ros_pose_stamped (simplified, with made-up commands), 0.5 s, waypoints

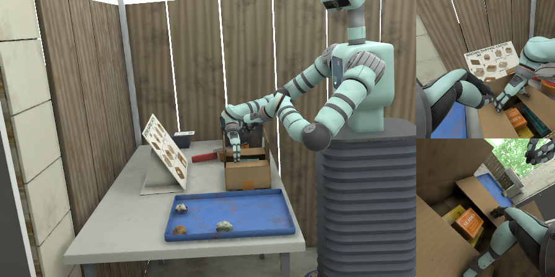R 494 -75 96, 1 0 -100, -4 100 0, 81, tips 13 -28 92, 18 106 93, 3 107 94. L 439 19 240, 17 -57 -80, -98 -6 -17, 0, tips 12 -34 104, 18 -41 105, 3 -41 105. Base. Camera 428 1719 660, 10 -96 -25, -99 -8 -8
right_pose: {position: {x: 0.4941, y: -0.0746, z: 0.0959}, orientation: {x: -0.020, y: 1.000, z: 0.002, w: 0.003}}
right_gripper: {position: 0.0806}
right_thumb: {thumb_x: 0.0128, thumb_y: -0.0284, thumb_z: 0.0920}
right_index: {index_x: 0.0177, index_y: 0.1056, index_z: 0.0931}
right_middle: {middle_x: 0.0034, middle_y: 0.1074, middle_z: 0.0940}
left_pose: {position: {x: 0.4385, y: 0.0193, z: 0.2403}, orientation: {x: 0.674, y: -0.670, z: 0.275, w: 0.149}}
left_gripper: {position: 0.0000}
left_thumb: {thumb_x: 0.0116, thumb_y: -0.0341, thumb_z: 0.1036}
left_index: {index_x: 0.0180, index_y: -0.0414, index_z: 0.1052}
left_middle: {middle_x: 0.0035, middle_y: -0.0412, middle_z: 0.1045}
base: {forward: 0.0000, left: 0.0000, turn_left: 0.000}

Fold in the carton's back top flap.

right_pose: {position: {x: 0.4939, y: -0.0749, z: 0.0929}, orientation: {x: -0.021, y: 1.000, z: 0.002, w: 0.001}}
right_thumb: {thumb_x: 0.0118, thumb_y: -0.0244, thumb_z: 0.0950}
right_middle: {middle_x: 0.0034, middle_y: 0.1053, middle_z: 0.0949}
left_pose: {position: {x: 0.4012, y: -0.0177, z: 0.2422}, orientation: {x: 0.624, y: -0.679, z: 0.377, w: -0.085}}
left_thumb: {thumb_x: 0.0125, thumb_y: -0.0362, thumb_z: 0.1028}
left_index: {index_x: 0.0176, index_y: -0.0400, index_z: 0.1046}
left_middle: {middle_x: 0.0037, middle_y: -0.0407, middle_z: 0.1044}
